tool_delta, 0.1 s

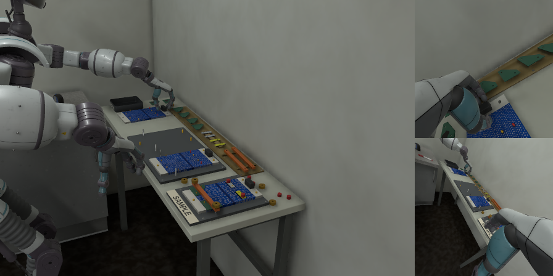R -242 629 1054, 0 100 0, 49 0 87, 119, tips 21 -14 152, 30 130 154, 6 130 155. L -217 803 2110, 0 100 0, -88 0 -48, 37, tips 21 -29 153, 30 -87 154, 6 -87 155. Base. Camera 824, 1 42 91, 100 -2 0

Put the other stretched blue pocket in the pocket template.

R500500500t500500500i500500500m500500500 L500500500500500500486t500491500i500508500m500509500 B500500500
